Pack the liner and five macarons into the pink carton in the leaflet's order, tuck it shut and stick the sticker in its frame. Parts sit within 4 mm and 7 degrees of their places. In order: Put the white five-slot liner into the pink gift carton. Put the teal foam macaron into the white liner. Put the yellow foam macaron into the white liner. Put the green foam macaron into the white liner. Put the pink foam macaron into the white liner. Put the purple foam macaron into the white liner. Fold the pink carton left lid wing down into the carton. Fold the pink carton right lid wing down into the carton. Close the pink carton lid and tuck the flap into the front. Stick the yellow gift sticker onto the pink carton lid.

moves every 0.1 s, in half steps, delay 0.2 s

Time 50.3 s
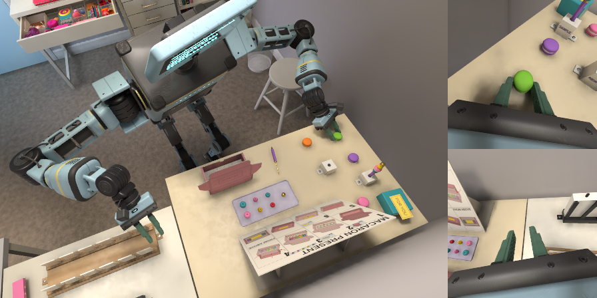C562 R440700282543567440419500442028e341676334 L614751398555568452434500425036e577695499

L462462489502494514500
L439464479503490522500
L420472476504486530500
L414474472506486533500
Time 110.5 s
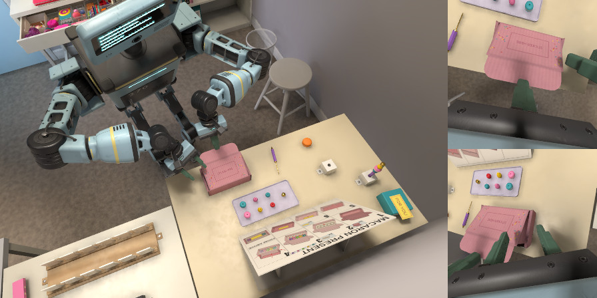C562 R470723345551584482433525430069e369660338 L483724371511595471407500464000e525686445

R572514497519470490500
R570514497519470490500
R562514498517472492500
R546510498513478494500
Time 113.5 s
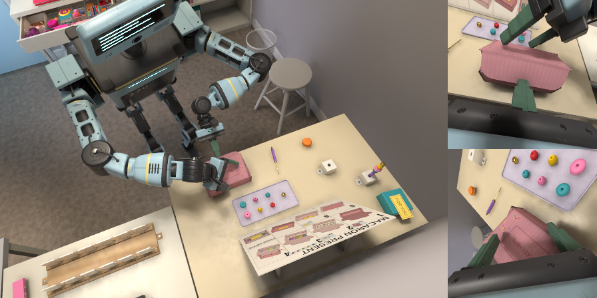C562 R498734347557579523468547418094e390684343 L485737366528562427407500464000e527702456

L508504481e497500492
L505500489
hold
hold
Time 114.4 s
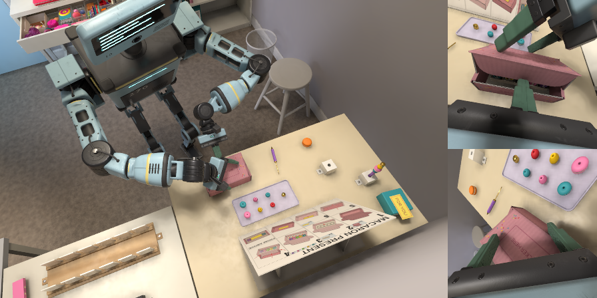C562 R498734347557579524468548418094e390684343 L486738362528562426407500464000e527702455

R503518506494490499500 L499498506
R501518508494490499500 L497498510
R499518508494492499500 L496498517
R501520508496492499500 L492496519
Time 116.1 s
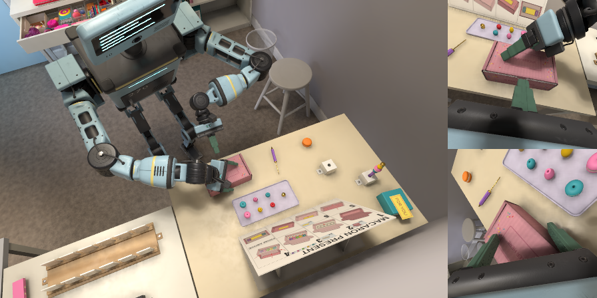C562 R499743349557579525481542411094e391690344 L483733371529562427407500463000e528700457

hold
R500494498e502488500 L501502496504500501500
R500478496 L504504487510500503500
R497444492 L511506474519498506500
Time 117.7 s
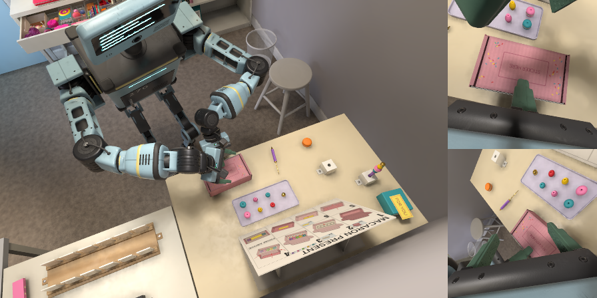C562 R497715347556579525481541411094e389675343 L488740359521585451408500460000e524696446

L500480502
L500490500
hold
hold
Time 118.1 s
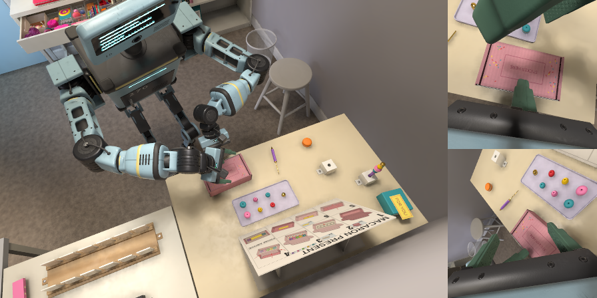C562 R497715347556579525481541411094e389675343 L487734360521585451408500460000e524694446

R485498496498504500500 L502490504e502486500
R466496488496508499500 L507478509500500500540
R439490475492512499500 L528466517502500500540
R417490466488518501500e408466471 L553462522504500500540
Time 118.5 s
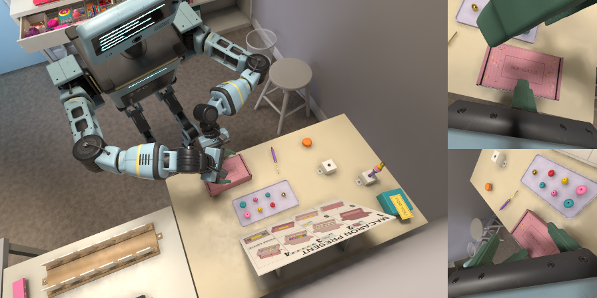C562 R497715347556579524480541411094e388674342 L488733360521585451408500460000e524692446

R403486462486520500500e398458474 L582462524504498501535
R397486462486522500500e393460483 L596468524504498501500
R396484460486522500500e394464491 L601468522506498499500
R396490460486522502500 L601472522506500499500
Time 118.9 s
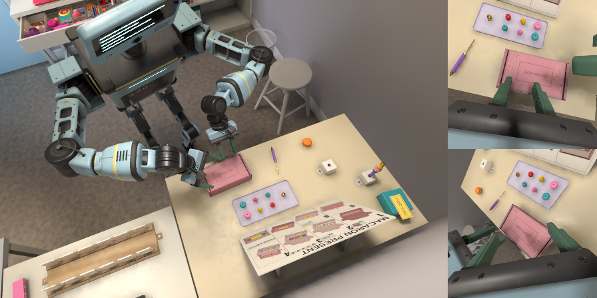C562 R477712339560580507468532411094e363665335 L501724365521586453409500459054e531687457

R396484458486522502500 L603468521504498501500
R394488461486522502500 L602474524506498501500
R396486460486522502500 L601468522506498499500
R396486458486522502500e408494519 L601470522
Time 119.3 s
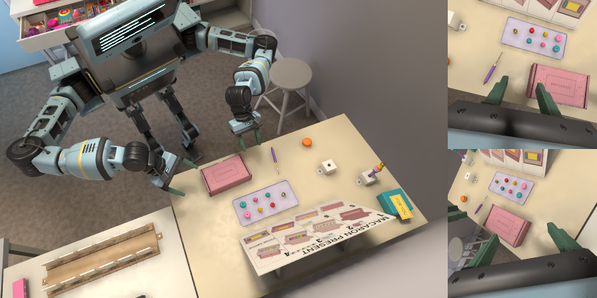C562 R455709329560579488453522415094e341661336 L523718371521588457409501459054e534683467

R394488459486522502500e406498526 L602470524504498500500
R394486459486522500500e407508530 L602470524506498501500e504478516
R394486459486522500500 L601470522
R396486458486522500500 L599470520504500500500
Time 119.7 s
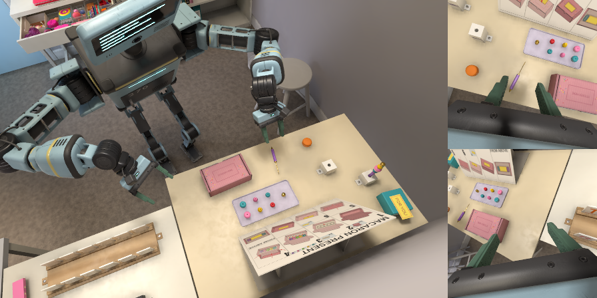C562 R432706320556577470439514422094e320662341 L545712376521589460409503458054e536680472

R396486458484522502500 L597472522506498499500
R396484460484522502500 L589474519506498499500
R398484460486522500500 L566480514
R407486463488520499500 L541488509
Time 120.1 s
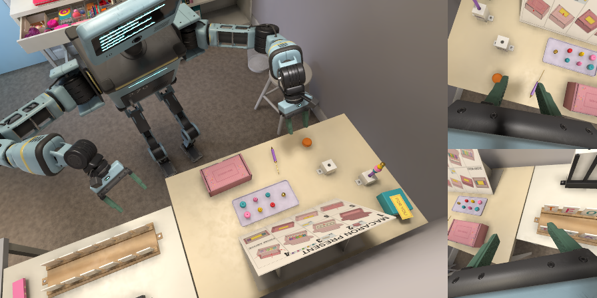C562 R409702311550572452427505432094e302668349 L566705381521591464410504457054e535676471

R428490473490516501500 L521492504
R456494483494510501500
R479498491496504500500
hold
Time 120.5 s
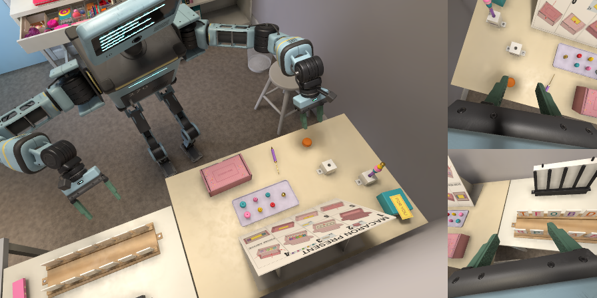C562 R391700304543567440419501442094e292674357 L574703383521591465410504457054e535675470

hold
hold
hold
hold
B503502499
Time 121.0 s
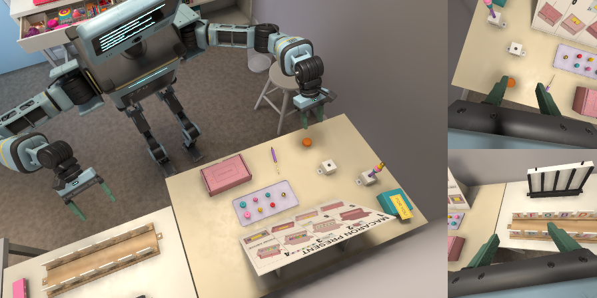C562 R390700303543567439418500443094e292674357 L574703382521591465410505457054e535675470

B507506497
B511511494
L504504500 B515516491
B520520489
B524524487
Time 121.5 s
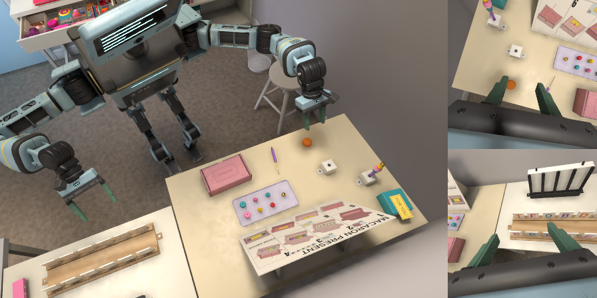C562 R392700302542567438417500444094e296674358 L577703379521591464409505458054e541675467

B528527485
B531530483
B533532482
B535534481
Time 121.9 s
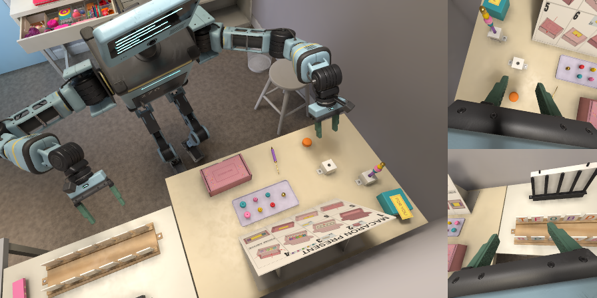C562 R400699300539567437415500447094e307674359 L588703369520591463408505462054e557675457

B537535480
B538536480
B538537480
B538537480
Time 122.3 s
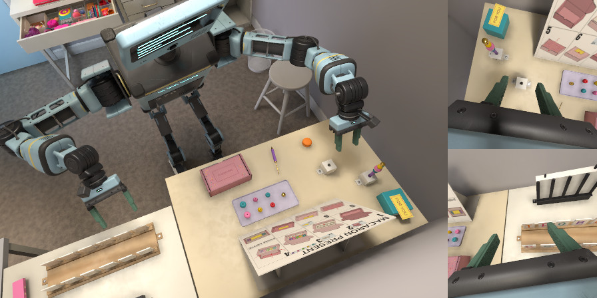C562 R410699296536567435413500451094e318674360 L601703355518591463406505467054e572675446

B538537480
B537535480
B535533481
B532531482
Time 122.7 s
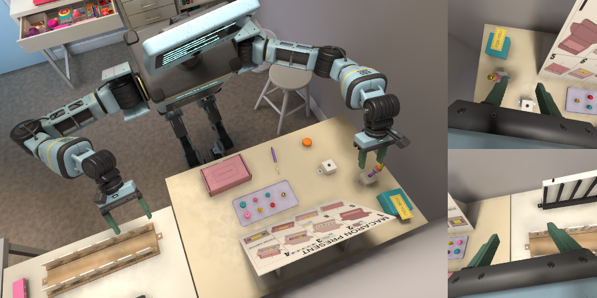C562 R423699289532567433409500457094e338674359 L618703336515591461404505473054e597675427

B529529484
B525525486
B522522488
B518518490
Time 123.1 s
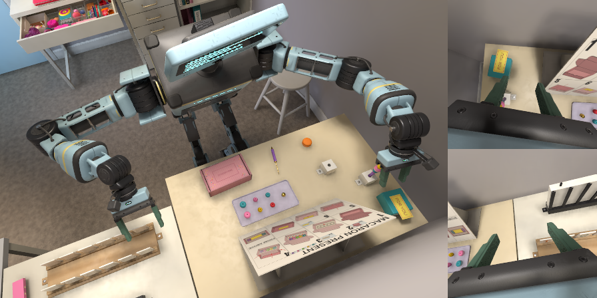C562 R432700284528567431408500462094e347674359 L629703322513591461403505478054e609675416

B514513493
B509509495
B504505497
hold
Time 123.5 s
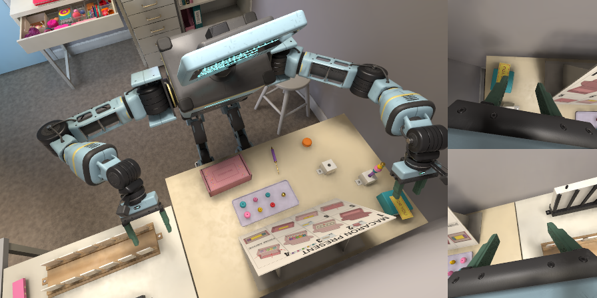C562 R438700281526567430406500465094e356674358 L636703312512591460402504481054e620675406

hold
hold
hold
hold
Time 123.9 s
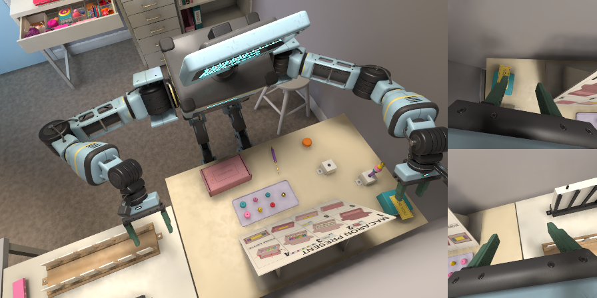C562 R438700281526567430406500465094e356674358 L636703311512591460402505481054e620675406

hold
hold
L510514497
L521532493500498502500
L537560489499496504500
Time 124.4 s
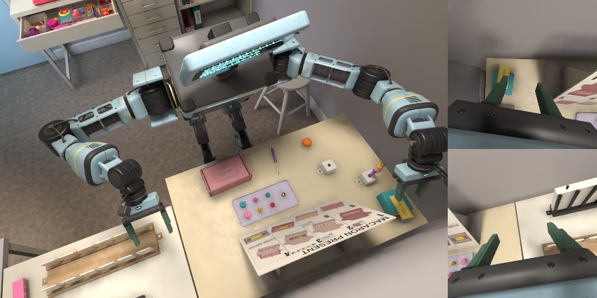C562 R438700281526567430406500465094e356674358 L636703311512591460402505481054e620675406

L551580486497496504500
L559592485499494504500
L557588485498494502500
L543566487498496502500
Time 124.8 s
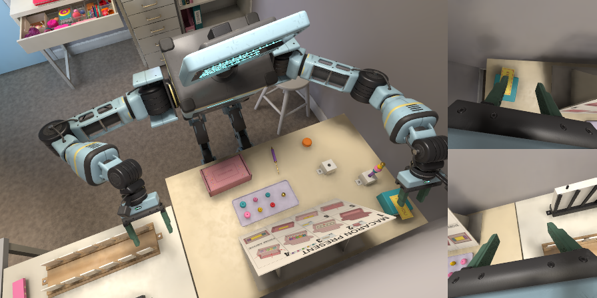C562 R438700281526567430406500465094e356674358 L645717309510591460402502479054e619682403

L527542493
L512520497
hold
hold
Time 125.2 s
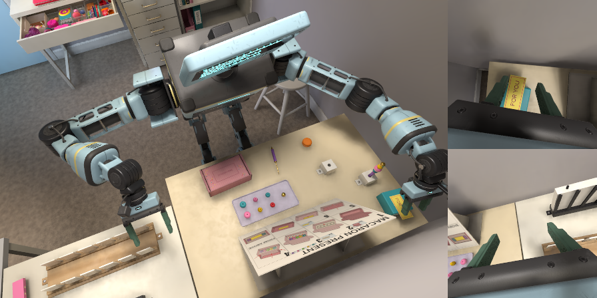C562 R438700281526567430406500465094e356674358 L653730307510591460403500476054e616685399

hold
hold
L500498500
hold
L500498500
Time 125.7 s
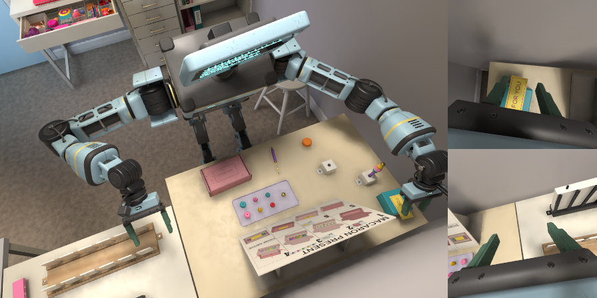C562 R438700281526567430406500465094e356674358 L653730307510591459403500476054e616685399

hold
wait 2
L502512500
L504524498
L505542495
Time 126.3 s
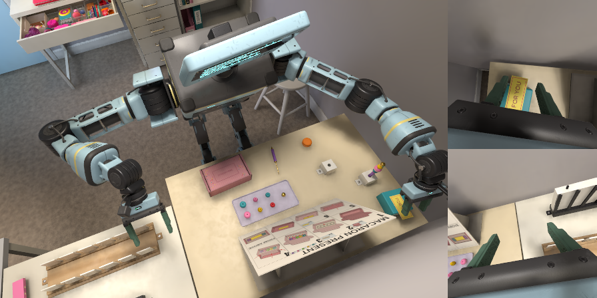C562 R438700281526567430406500465094e356674358 L653730307510591459403500476054e616686399

L505550495498500500497
L503544496498500500496
L502528498
L500512498500500500497
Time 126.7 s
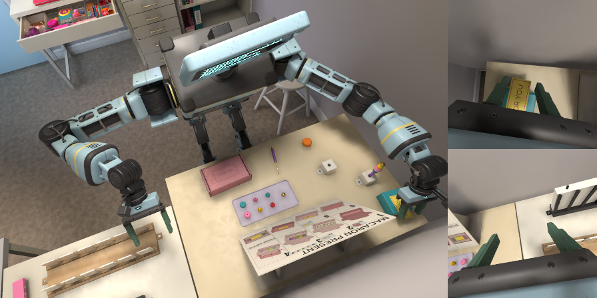C562 R438700281526567430406500465094e356674358 L655740306510591459403500476050e615690398

hold
hold
L500500502500498500497
hold
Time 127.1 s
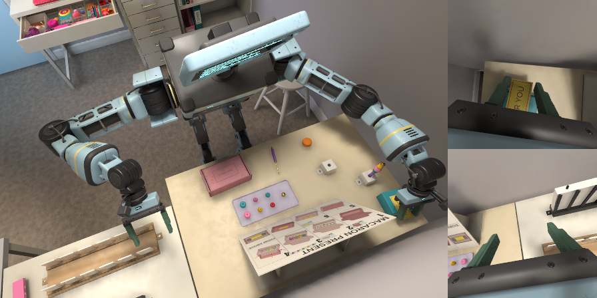C562 R438700281526567430406500465094e356674358 L654741306510591459403500476047e614690397

L500500500500500500497
hold
hold
hold
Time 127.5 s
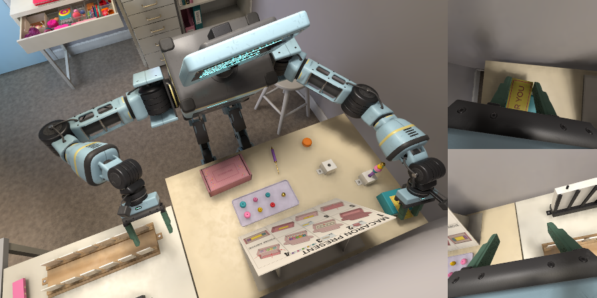C562 R438700281526567430406500465094e356674358 L655741306510591459403500476042e615690397

L494492501502502500500
L487484506502504500500
L464478515504510501500
L443474527506518501500
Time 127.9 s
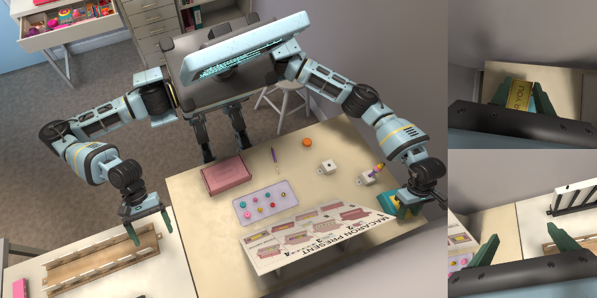C562 R438700281526567430406500465094e356674358 L653740306510591460403500477042e615690398

L418476536510524503500
L405482544510528503500
L397486545510530503500
L397486545511530505500
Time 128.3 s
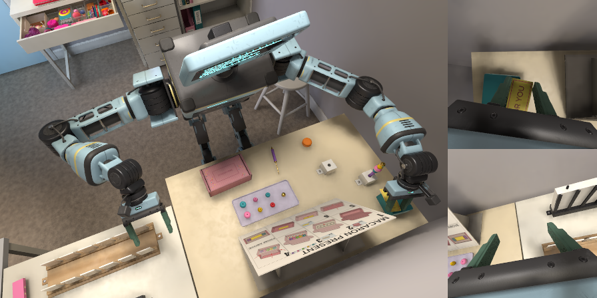C562 R438700281526567430406500465094e356674358 L637735313503593464400500493042e621689408

L395488543511530505500
L395490543509528505500
L396492543509528505500e506496515
L395492543507528505500e505492511
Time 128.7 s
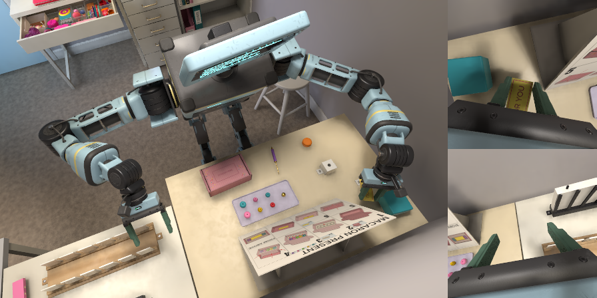C562 R438700281526567430406500465094e356674358 L614732322493595470401498515042e624689414

L394492541507528505500
L394494541505528505500
L394494539503528506500
L396496539503526506500
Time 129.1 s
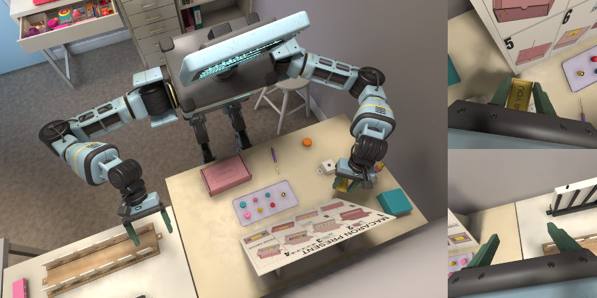C562 R438700281526567430406500465094e356674358 L592730330485596477406494534042e624688415

L396496539503526506500
L396498539503526506500
L396500537501524506500
L396500537499524506500
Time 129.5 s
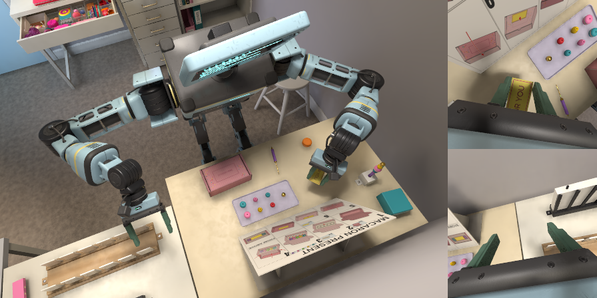C562 R438700281526567430406500465094e356674358 L572729338478596481414490550042e623689413

L396500537499524506500e481502464
L396502537499524504500
L396502537497524504500
L396504537495524505500
